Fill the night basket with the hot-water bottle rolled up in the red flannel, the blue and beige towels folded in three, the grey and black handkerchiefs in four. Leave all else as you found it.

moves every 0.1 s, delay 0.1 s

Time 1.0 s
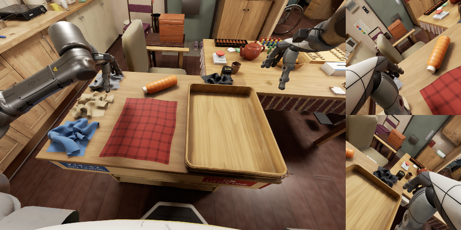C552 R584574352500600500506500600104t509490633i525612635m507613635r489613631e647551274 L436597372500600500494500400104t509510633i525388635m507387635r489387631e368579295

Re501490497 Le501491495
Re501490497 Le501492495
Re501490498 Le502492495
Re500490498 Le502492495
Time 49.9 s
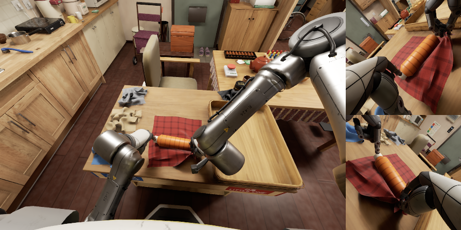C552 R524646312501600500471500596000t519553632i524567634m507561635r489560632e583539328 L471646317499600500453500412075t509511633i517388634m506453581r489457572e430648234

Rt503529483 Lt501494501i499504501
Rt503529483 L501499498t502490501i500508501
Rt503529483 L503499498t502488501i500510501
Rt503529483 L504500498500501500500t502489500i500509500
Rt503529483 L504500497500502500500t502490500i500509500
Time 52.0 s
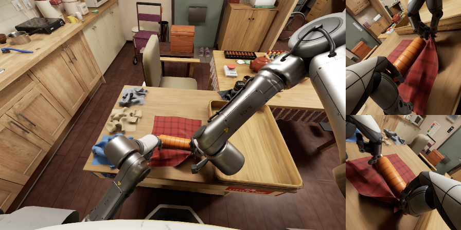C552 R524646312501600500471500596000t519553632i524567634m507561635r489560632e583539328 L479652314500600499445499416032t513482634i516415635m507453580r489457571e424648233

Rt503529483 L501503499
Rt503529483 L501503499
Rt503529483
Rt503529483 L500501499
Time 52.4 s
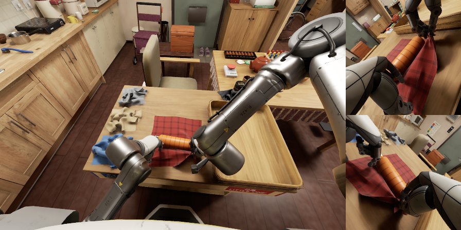C552 R524646312501600500471500596000t519553632i524567634m507561635r489560632e583539328 L479654314500600499445499416032t513483634i516415635m507453580r489457571e424647232

Rt503529483
Rt503529483
Rt503529483
Rt503529483
Rt503529483 L501500498
Rt503529483 L501501498
Rt503529483 L502503499
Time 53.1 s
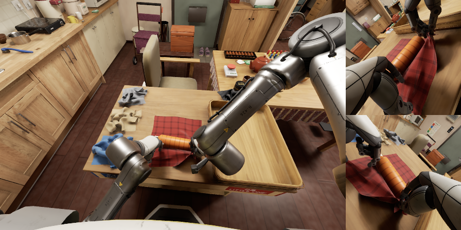C552 R524646312501600500471500596000t519553632i524567634m507561635r489560632e583539328 L479654313500600499445499416032t513483634i516415635m507453580r489457571e424647231

Rt503529483 L502505499
Rt503529483 L502506499
Rt503529483 L501506499
Rt503529483 L501505499
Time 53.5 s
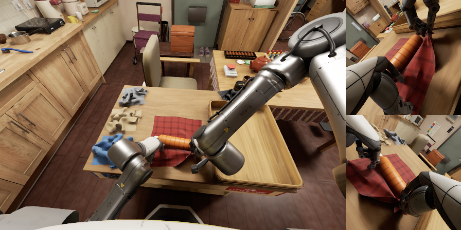C552 R524646312501600500471500596000t519553632i524567634m507561635r489560632e583539328 L480657313500600499445499416032t513483634i516415635m507453580r489457571e424647230

Rt503529483 L500504499
Rt503529483
Rt503529483
Rt503529483 L500500499
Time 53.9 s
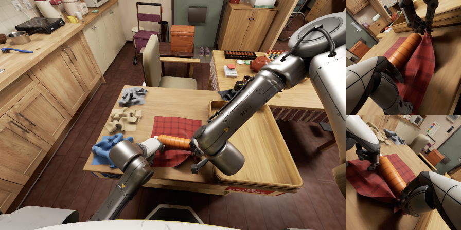C552 R524646312501600500471500596000t519553632i524567634m507561635r489560632e583539328 L480658313500600499445500416032t513483634i516415635m507453580r489457571e424647229

Rt503529483
Rt503529483
Rt503529483 Lt501496500i500503500
Rt503529483 L500501499t501495500i500505500
Rt503529483
Rt503529483 L500502499500500500500t501497500i500504500
Rt503529483 Li500504500
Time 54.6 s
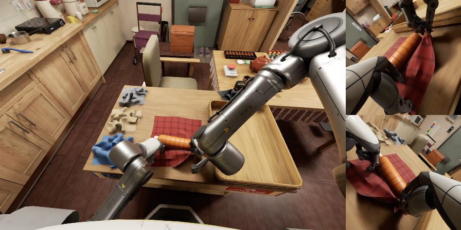C552 R524646312501600500471500596000t519553632i524567634m507561635r489560632e583539328 L480658314500600500445500416026t514478634i516418635m507453580r489457571e424647229

Rt503529483 Lt500497500i500504500
Rt503529483
Rt503529483 Lt500497500i500505500
Rt503529483 Lt500497500
Rt503529483 L499501499t500497500i500505500
Rt503529483 Lt500497500i500505500
Rt503529483 Lt500497500i500505500
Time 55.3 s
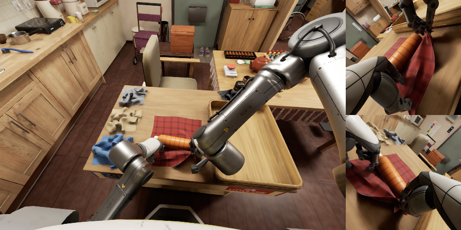C552 R524646312501600500471500596000t519553632i524567634m507561635r489560632e583539328 L480658314500600500445500416020t515474634i516421636m507453580r489457571e423647229

Rt503529483 L500502499t500497500i500506500
Rt503529483 Lt500497500i500506500
Rt503529483 Lt500496500i500507500
Rt503529483 L499502498i500508499
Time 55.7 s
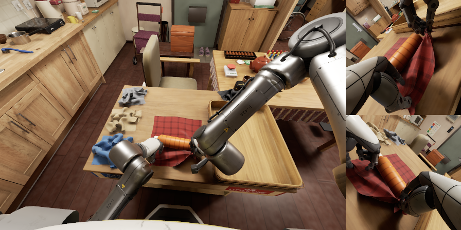C552 R524646312501600500471500596000t519553632i524567634m507561635r489560632e583539328 L480658314501600500445501416016t515470634i516423636m507453580r489457571e423647229

Rt503529483 L499502498t501497500i501509499
Rt503529483 Lt501497500i501509499
Rt503529483 Lt501497500
Rt503529483 Lt501497500i501507499
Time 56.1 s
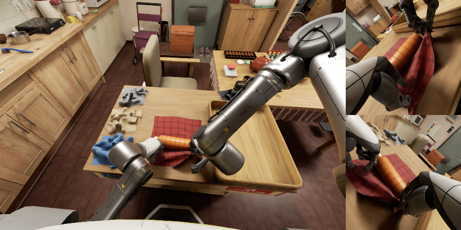C552 R524646312501600500471500596000t519553632i524567634m507561635r489560632e583539328 L480658314501600500445500416009t516466634i516428636m507453580r489457571e423647229

Rt503529483 Lt501497500i501507499
Rt503529483 Lt501497500
Rt503529483 Lt500497500
Rt503529483 Lt500497501i500506500
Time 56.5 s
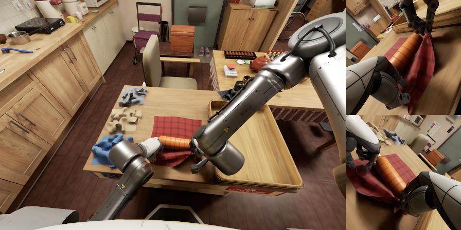C552 R524646312501600500471500596000t519553632i524567634m507561635r489560632e583539328 L480658314501600500445500416005t516463634i517431636m507453580r489457571e423647229

Rt503529483 Lt500497500i500506500
Rt503529483 Lt501496500i501508499
Rt503529483 L499502498t501495500i501510499
Rt503529483
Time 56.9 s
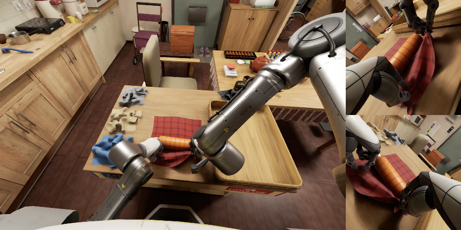C552 R524646312501600500471500596000t519553632i524567634m507561635r489560632e583539328 L480658314501600500445500416000t517458635i517434637m507453580r489457571e423647229

Rt503529483 Lt501495500i501509499
Rt503529483 Lt501495500i502510499
Rt503529483 Lt501495500i502510498
Rt503529483 Li501507498
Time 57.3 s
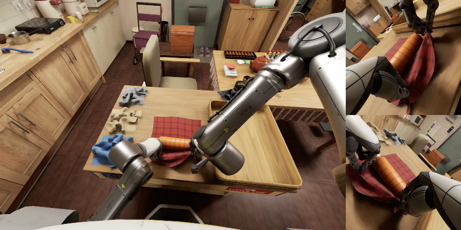C552 R524646312501600500471500596000t519553632i524567634m507561635r489560632e583539328 L480658314500600500445500416000t518454635i518439637m507453580r489457571e423647229

Rt503529483 Lt502483494i503521493m500500498r500500499
Rt503529483 Lt504470486i506534485m500500496r500500497
Rt503529483 Lt506460478i509543476
Rt503529483 Lt506460478m500500497r500500497
